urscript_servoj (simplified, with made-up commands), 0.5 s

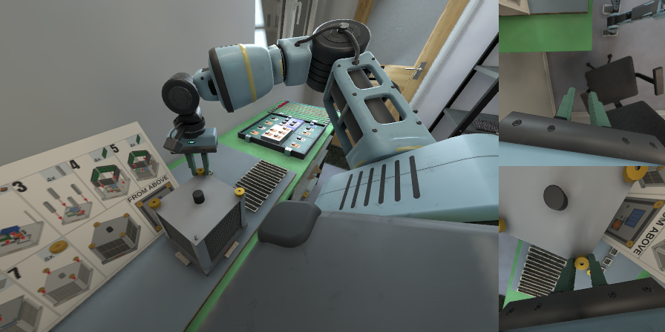R joints -18 132 49 105 115 -76 95, 501 -291 973, 1 0 -100, 77 64 1, 24. L joints 151 78 -85 122 116 -116 126, 346 381 1083, 0 0 -100, -97 25 0, 26. Torso joints 363. Base. Head -55 38. Camera 179 -71 1276, 45 -65 -62, -82 -57 0
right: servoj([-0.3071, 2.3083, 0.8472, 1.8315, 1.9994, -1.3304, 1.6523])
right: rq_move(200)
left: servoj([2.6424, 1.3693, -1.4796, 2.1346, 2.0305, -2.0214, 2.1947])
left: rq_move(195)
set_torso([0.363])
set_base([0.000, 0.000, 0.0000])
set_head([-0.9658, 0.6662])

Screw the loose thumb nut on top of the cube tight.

right: servoj([-0.2941, 2.3145, 0.8277, 1.8310, 2.0087, -1.3230, 1.7721])
right: rq_move(255)
left: servoj([2.6426, 1.3690, -1.4794, 2.1356, 2.0311, -2.0214, 2.1961])
set_base([0.000, 0.000, -0.0001])
